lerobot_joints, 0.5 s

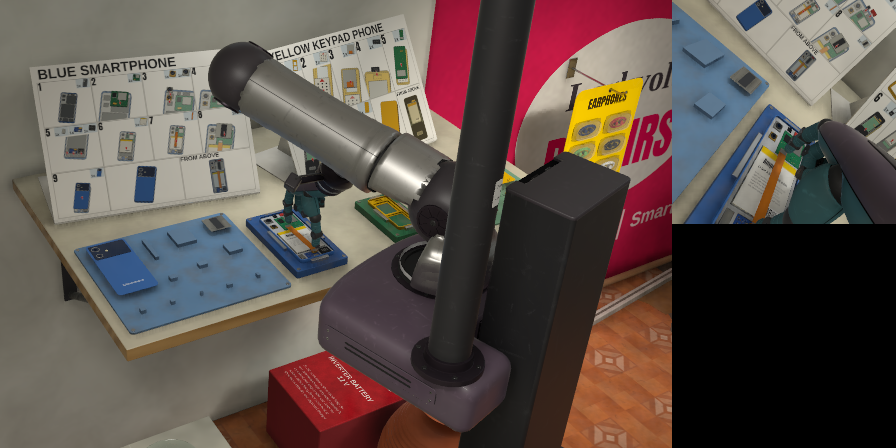R joints -10 76 -52 106 134 51 -108, 517 -223 40, 1 -1 -100, 97 -24 1, 55, tips 15 -1 124, 15 94 126, 7 43 74, -10 40 66, -21 39 60. Torso joints 856. Base. Camera -525 971 1042, 53 -66 -53, -75 -66 7
{"j1.pos": -10.0, "j2.pos": 76.0, "j3.pos": -51.9, "j4.pos": 105.8, "j5.pos": 134.2, "j6.pos": 50.9, "j7.pos": -107.7, "grip.pos": 57, "thumb_x.pos": 15.3, "thumb_y.pos": -1.0, "thumb_z.pos": 124.2, "index_x.pos": 14.9, "index_y.pos": 93.9, "index_z.pos": 125.6, "middle_x.pos": 6.6, "middle_y.pos": 43.5, "middle_z.pos": 73.8, "ring_x.pos": -9.8, "ring_y.pos": 40.1, "ring_z.pos": 65.8, "little_x.pos": -21.0, "little_y.pos": 38.7, "little_z.pos": 59.7, "t1.pos": 856.4, "forward.pos": 0.0, "left.pos": 0.0, "turn_left.pos": 0.0}

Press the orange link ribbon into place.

{"j1.pos": -10.2, "j2.pos": 77.0, "j3.pos": -51.0, "j4.pos": 105.6, "j5.pos": 136.4, "j6.pos": 49.2, "j7.pos": -107.1, "grip.pos": 57, "thumb_x.pos": 15.5, "thumb_y.pos": -0.9, "thumb_z.pos": 124.8, "index_x.pos": 15.0, "index_y.pos": 93.9, "index_z.pos": 125.6, "middle_x.pos": 6.6, "middle_y.pos": 43.6, "middle_z.pos": 73.1, "ring_x.pos": -10.1, "ring_y.pos": 40.4, "ring_z.pos": 65.6, "little_x.pos": -20.6, "little_y.pos": 38.6, "little_z.pos": 59.8, "t1.pos": 856.4, "forward.pos": 0.0, "left.pos": 0.0, "turn_left.pos": 0.0}
